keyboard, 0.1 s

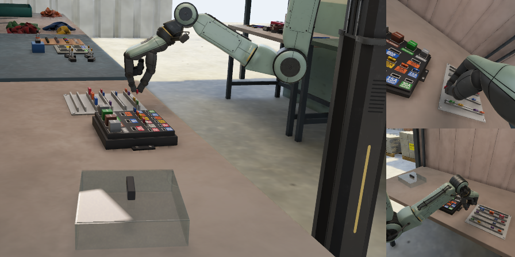R -152 332 1479, -9 100 -1, -98 -9 -15, 0, tips 20 47 148, 22 65 150, 8 54 76, -13 51 68. Base. Camera 1269, 2 29 96, 100 -6 0

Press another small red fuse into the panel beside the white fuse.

> d5 s22
